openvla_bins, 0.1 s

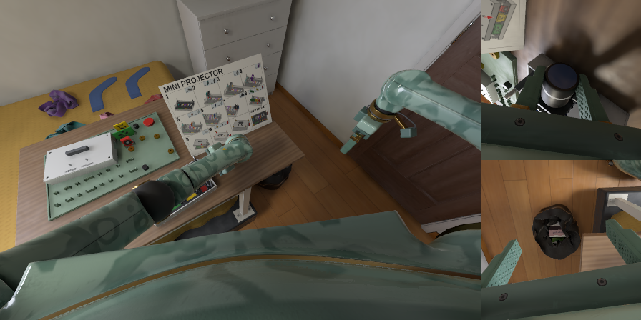R 389 -68 597, 0 50 87, -75 58 -33, 110. L -132 23 714, -61 29 74, 51 86 9, 40. Base. Head -8 60. Camera 1465, 0 -50 -87

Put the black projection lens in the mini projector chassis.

128 128 128 128 128 128 255 127 128 128 128 128 128 128 128 128 128 128 128
